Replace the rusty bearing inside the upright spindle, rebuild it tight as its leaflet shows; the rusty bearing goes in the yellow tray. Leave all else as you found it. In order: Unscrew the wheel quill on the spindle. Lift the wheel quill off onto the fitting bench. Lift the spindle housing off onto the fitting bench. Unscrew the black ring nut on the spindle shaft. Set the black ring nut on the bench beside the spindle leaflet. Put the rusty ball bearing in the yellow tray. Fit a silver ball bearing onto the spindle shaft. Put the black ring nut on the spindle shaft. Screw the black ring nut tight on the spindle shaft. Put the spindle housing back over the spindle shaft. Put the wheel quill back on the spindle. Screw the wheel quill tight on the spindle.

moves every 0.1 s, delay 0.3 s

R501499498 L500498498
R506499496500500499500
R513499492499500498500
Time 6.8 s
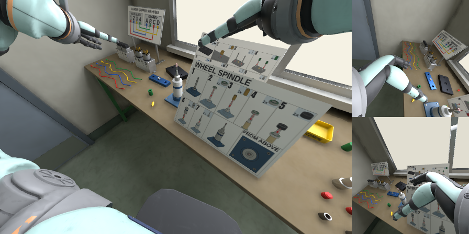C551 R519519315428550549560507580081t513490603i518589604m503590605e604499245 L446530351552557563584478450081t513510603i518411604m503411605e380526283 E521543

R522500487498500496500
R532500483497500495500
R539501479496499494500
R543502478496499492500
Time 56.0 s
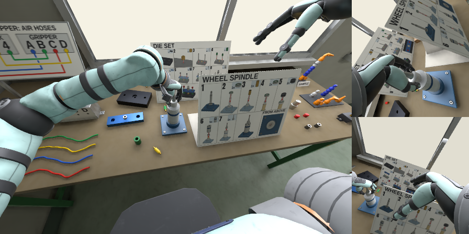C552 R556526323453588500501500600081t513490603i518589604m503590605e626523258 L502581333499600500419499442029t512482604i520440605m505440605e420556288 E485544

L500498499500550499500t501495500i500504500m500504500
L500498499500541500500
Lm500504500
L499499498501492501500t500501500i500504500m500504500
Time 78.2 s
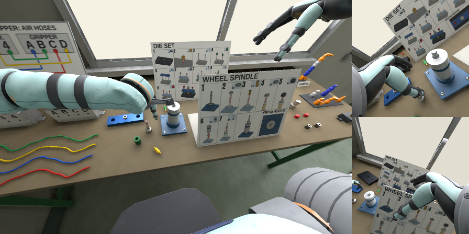C552 R556526324453588500501500600081t513490603i518589604m503590605e626523258 L488584328522597507524501403064t513499604i520422605m505422605e411534284 E485544

L518500505503497492500
L508510502502498495500
L502519499
L499523498t500496500i500504500m500503500
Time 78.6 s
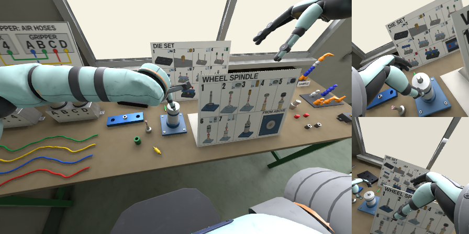C552 R556526323453588500501500600081t513490603i518589604m503590605e626523258 L501580333538592513532500405065t513499604i520422605m505422605e418536287 E485544

L499520499t500490500i500509500m500509500
L500514499t500487500i500513500m500512500
L499506498t500488500i500512500m500512500
L499501498t500493500i500503500m500502500
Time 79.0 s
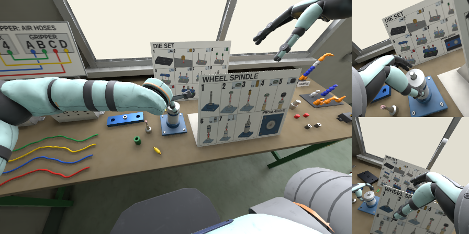C552 R555526323453588500501500600081t513490603i518589604m503590605e626523258 L501589333540591514533500406059t513496604i520425605m505425605e419543288 E485544

Lt501483498i499507500m500505499
Lt502472494i498512498m500511497
Lt502471493i498514498m500513496
Lt502470492i498517497m500516496
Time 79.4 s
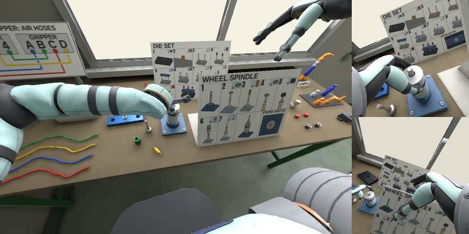C552 R556526323453588500501500600081t513490603i518589604m503590605e626523258 L501591333540591514533500406046t513490604i521431605m505431605e419544288 E485544

L499497499i498517497
L498491499
L499483499500500500500
L499474499
L499466498
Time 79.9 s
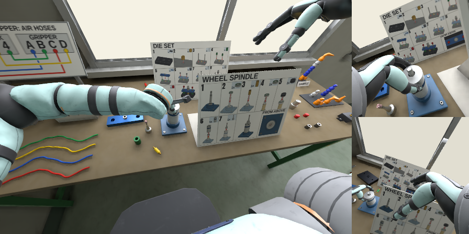C552 R555526323453588500501500600081t513490603i518589604m503590605e626523258 L501590333540591514533500406044t513488605i520432605m505432605e419543288 E485544

L499465497
L499467498
L499468499
L499468499
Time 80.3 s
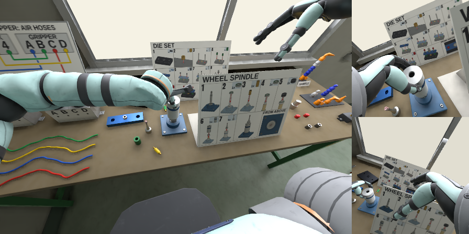C552 R556526323453588500501500600081t513490603i518589604m503590605e626523258 L501579333540591514533500406044t512488605i520432605m505432605e419536287 E485544

L499468498
L499468498
L497470499
L494473501
